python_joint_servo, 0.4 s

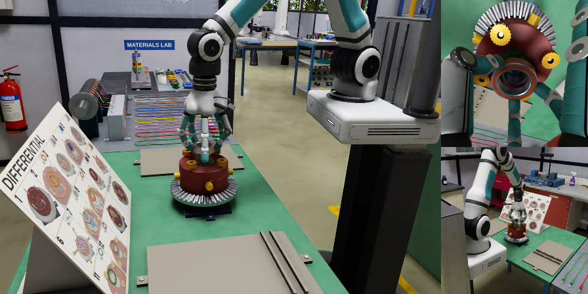R joints -23 24 107 0 48 42, 532 198 167, 0 0 -100, 95 -32 0, 56, tips 0 -36 146, 100 -32 140, 21 29 146, -22 30 147, -89 -29 145. Torso joints 693. Base. Camera 565 1079 513, -8 -92 -37, -100 8 2
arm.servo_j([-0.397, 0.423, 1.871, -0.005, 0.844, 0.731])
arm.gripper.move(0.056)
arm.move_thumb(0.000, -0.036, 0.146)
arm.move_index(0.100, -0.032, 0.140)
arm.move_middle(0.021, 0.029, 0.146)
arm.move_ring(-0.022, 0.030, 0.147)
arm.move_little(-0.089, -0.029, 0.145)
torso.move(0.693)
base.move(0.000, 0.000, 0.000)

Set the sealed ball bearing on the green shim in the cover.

arm.servo_j([-0.399, 0.448, 1.866, -0.010, 0.830, 0.735])
arm.gripper.move(0.042)
arm.move_thumb(0.000, -0.025, 0.142)
arm.move_index(0.100, -0.032, 0.141)
arm.move_middle(0.015, 0.020, 0.143)
arm.move_ring(-0.015, 0.020, 0.143)
arm.move_little(-0.090, -0.030, 0.145)
